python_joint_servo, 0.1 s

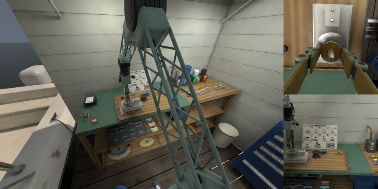R joints -4 39 91 0 50 -80, 860 60 176, 0 0 -100, -99 10 0, 57. Torso joints 153. Base. Camera 64 181 722, 79 -27 -55, -33 -94 0
arm.servo_j([-0.071, 0.675, 1.589, 0.002, 0.877, -1.397])
arm.gripper.move(0.057)
torso.move(0.153)
base.move(0.000, 0.000, 0.000)

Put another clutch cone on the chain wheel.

arm.servo_j([-0.072, 0.687, 1.604, 0.002, 0.847, -1.397])
arm.gripper.move(0.044)
